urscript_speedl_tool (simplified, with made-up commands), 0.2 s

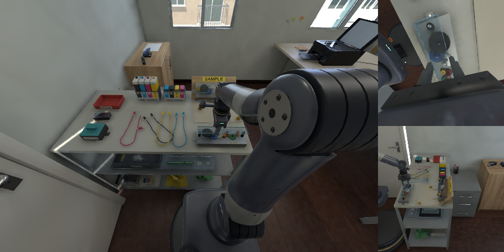R 139 503 403, -1 100 0, 1 0 100, 43. Base. Head 0 50. Camera 594, 0 77 64, 100 0 0

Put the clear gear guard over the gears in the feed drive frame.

speedl(in_tool([-0.001, -0.003, 0.016, 0.00, 0.00, 0.00]), a=5)
rq_move(179)
set_base([0.000, 0.000, 0.00])
set_head([0.00, 0.00])
